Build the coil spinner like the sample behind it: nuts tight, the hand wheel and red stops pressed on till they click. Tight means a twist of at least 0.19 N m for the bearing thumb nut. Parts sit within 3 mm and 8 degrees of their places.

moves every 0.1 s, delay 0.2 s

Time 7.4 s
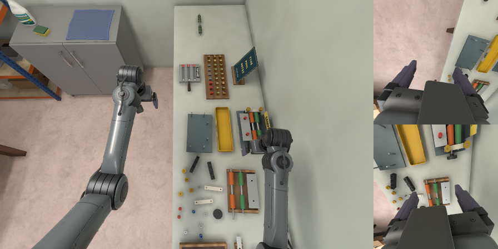C570 R578704290500600500600500503094e564655201 L454685338500600500600500503094e446640248 E499569

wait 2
Re492500502
Re488500504
Re488500506
Re489499507
Re490499508
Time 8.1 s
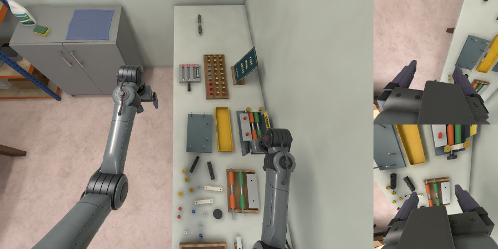C570 R578704290500600500600500503094e561655202 L454685338500600500600500503094e446640248 E499569

Re490499509
Re490499510
Re490498511
Re490498512 L500500500500500500460
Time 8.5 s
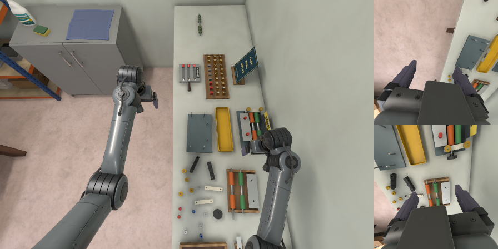C570 R578704290500600500600500503094e557655205 L454685338500600500600500503094e446640248 E499569

R500497499503500500500 L498501495500499500460
R499494497508500500500 L496502489500497500460
R499488493515500501500 L493506477500494500500
R498480491522500501500 L489508465500492500500
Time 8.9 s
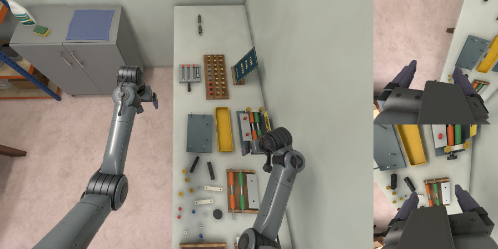C570 R578704291500600502600500503094e553655208 L454685337500600500600500504094e446641247 E499569

R498473486526500500500 L484510456500490500460
R498468483527500500500e526488424 L483511451499488500462
R497467483523500501500e536483428 L483512449499488500500
R497471484517499501500 L483512448500488500500
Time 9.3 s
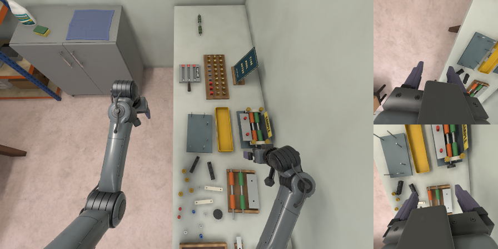C570 R577695286499595532600500503094e551653189 L449688323500600500599500516054e443649234 E499569

R497480489511499501500 L482511449500488500500
R498488493506500500500 L482511450500488500500
R500493497 L483512450500488500500e498503448
R500498499 L483512449499487500500e501499449
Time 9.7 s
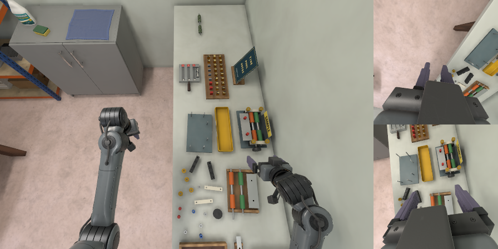C570 R576683279498583555600500503094e560646165 L442693300500600500594500534030e440655211 E499569

L483511450499487500500
L483511451500488500500
L485510456500490500500
L488508464499492500500
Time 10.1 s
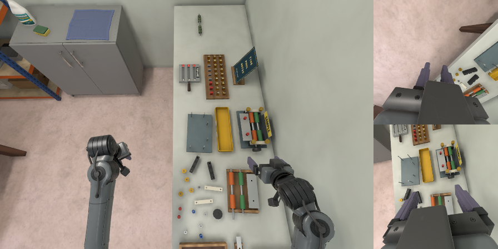C570 R576682279498582557600500503094e560645163 L434698278500600500586500551030e440655188 E499569

L491505476499494501500
L494503485500496501500
L497502493
hold
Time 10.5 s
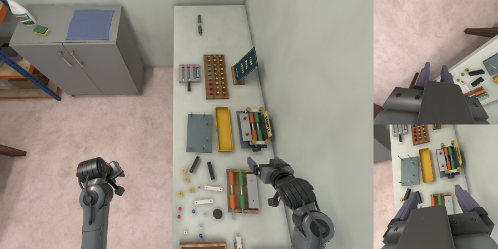C570 R576682279498582557600500503094e560645163 L429702261500600500578500562030e443651173 E499569

hold
hold
hold
B500500497
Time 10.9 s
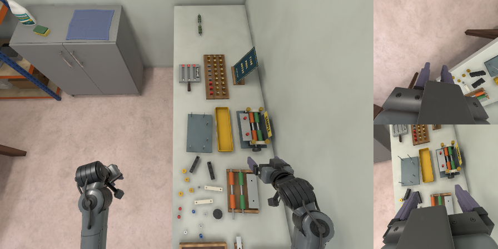C570 R576682279498582557600500503094e560645163 L428703260500600500578500563030e443650171 E499569

B499501490
B498503481
B497504472
B497505465
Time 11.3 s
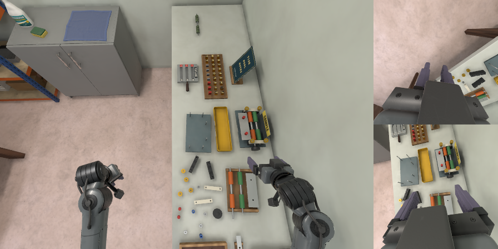C568 R576674284500582557600500501094e558638169 L428695268500600500579500561030e442643178 E499569

B497506457
B496507450
B495507444
B494508438
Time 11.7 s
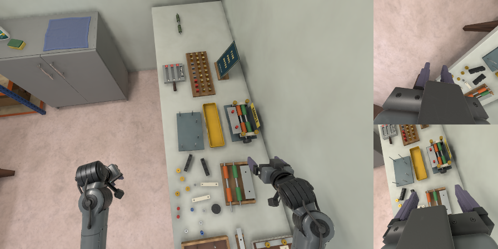C568 R574677281500582557600500500094e555640167 L426697267500600500580500560030e439645177 E499569

B494509432
B494510428
B494510425
B494510422
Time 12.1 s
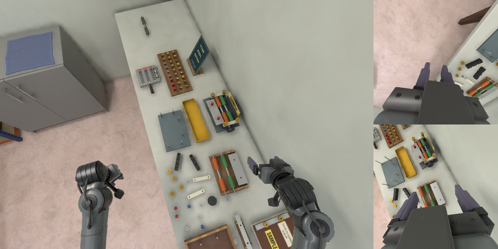C569 R576678279501582557600500499094e555641166 L427699267500600500580500560030e439647176 E499569

B493511420
B493511420
B493511420
B494511421
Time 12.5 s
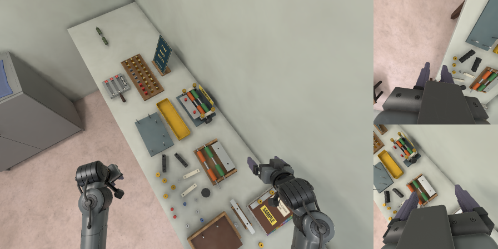C567 R578671284501582557600500498094e558634172 L430692273500600500581500559030e441639181 E499569

B494511422
B494510425
B494509429
B494509433
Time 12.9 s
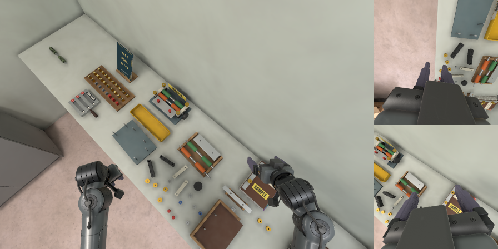C569 R575678280500582557600500499094e556641167 L427699267500600500580500560030e440647176 E499569

B495509438
B495508444
B496506451
B496505458
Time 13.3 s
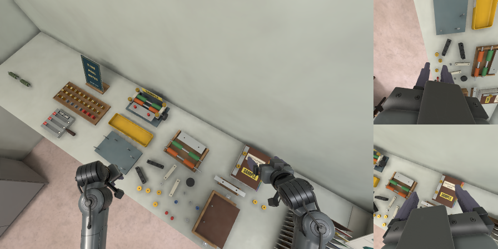C569 R572679279500582557600500500094e554642166 L424700265500600500580500561030e437647175 E499569

B497505465
B498504473
B498502482
B499501490
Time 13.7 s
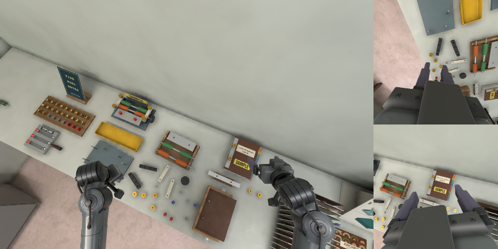C569 R579678280499582557600500501094e560641166 L431699264500600500579500561030e444647174 E499569

hold
hold
hold
hold
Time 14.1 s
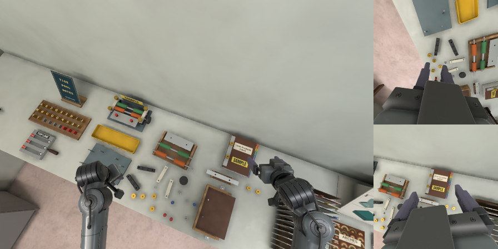C569 R578678281499582557600500502094e560641166 L430699264500600500578500562030e444647174 E499569

R500501500 L500501500
R500506500e500506500 L500506500e500506500
R500513500e500514500 L500513500e500513500
R500519500e500519500 L500519500e500519500
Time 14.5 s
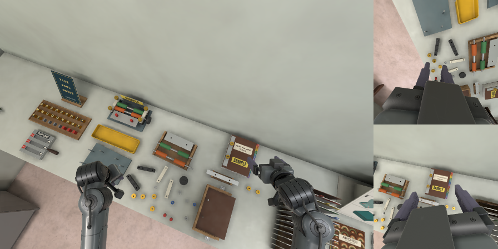C569 R578679281499582557600500502094e560641165 L430700264500600500578500562030e444647174 E499569

R500523500e499519498 L500523500e501520500
R500525500e499519497 L500525500e501520500
R499523500e500519498 L500522500e500520500
R499520500e500520500 L500519500e500520500
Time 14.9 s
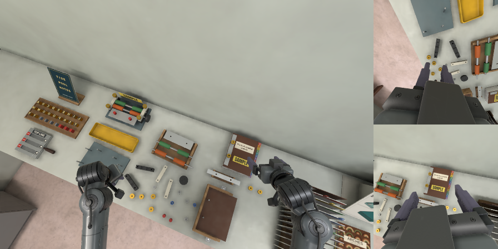C570 R571680277499582557600500501094e552641162 L423701261500600500579500562030e436646171 E499569

R500519500e500520500 L500519500e500520500
R501519500e500520500 L500519500e500520500
R500521499e500520500 L500520500e500520500
R500521500e500520500 L500521500e500521500
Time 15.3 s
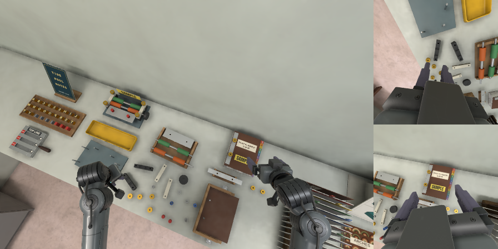C569 R576680285499582557600500503094e559640169 L428701267500600500578500563030e443646178 E499569

R500520500e500520500 L500520500e500520500
R500519500e500520500 L500519500e500520500
R500518500e500521501 L500518500e499520500
R500515500e500522503 L500515500e498521500
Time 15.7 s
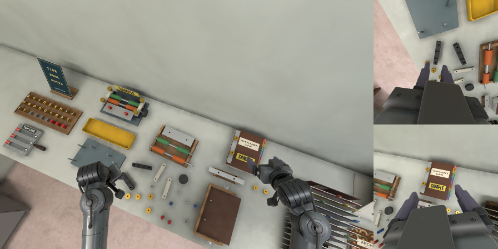C568 R576679282499582557600500502094e558639166 L429700265500600500578500562030e443644176 E499569

R500508500e501516503 L500509500e499515500
hold
L500500500
R500501500
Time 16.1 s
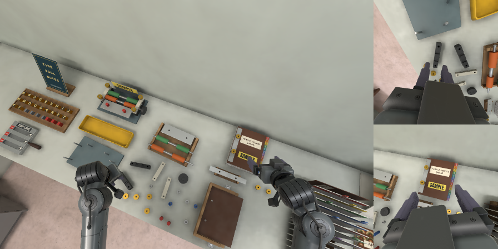C569 R575679282499582557600500501094e556642167 L427700265500600500579500562030e440648176 E499569

hold
hold
E507500
E528500
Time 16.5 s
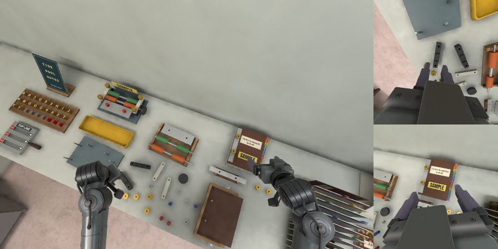C569 R575679282499582557600500502094e557642167 L427700265500600500579500562030e440648176 E499569

E560500
E592500
E614500
E619500
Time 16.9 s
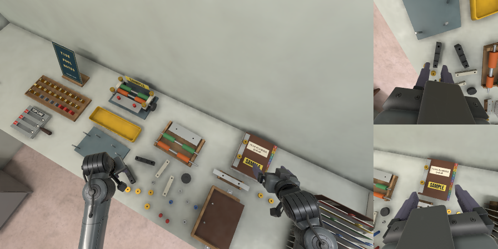C569 R579679274505582557600500491094e549642161 L430700273500600500585500553030e434648183 E508569

E606500
E577500
hold
hold
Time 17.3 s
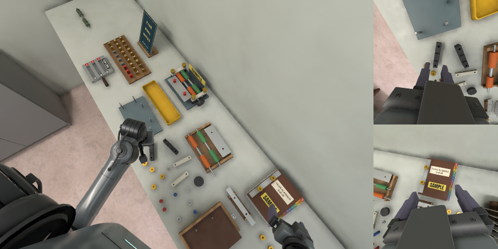C568 R588676233532582548583500445094e508639148 L457697303500600500600500507030e418645221 E536569

hold
hold
hold
hold
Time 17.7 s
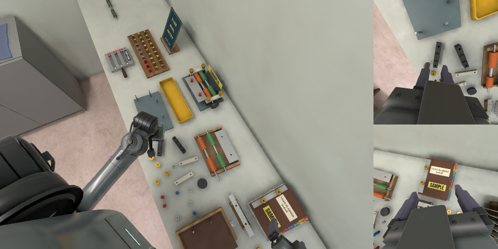C568 R587678220538582543575500434094e496641147 L466699307500600500600500493030e416646232 E542569

hold
L500505500
L500511500
L501518500
L501524500
L501523499
